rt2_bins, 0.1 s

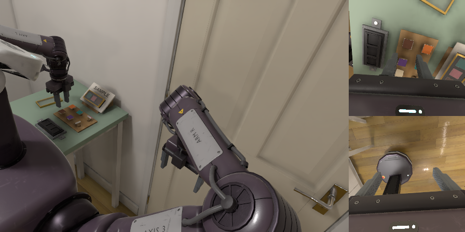R 390 -209 1097, 0 0 -100, 0 -100 0, 110. L 447 475 945, 0 0 -100, 97 22 0, 39. Base. Camera -35 -396 1663, 68 40 -61, 60 -78 17

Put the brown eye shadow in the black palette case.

0 128 128 128 128 128 128 0 128 130 122 126 129 120 166 128 128 128
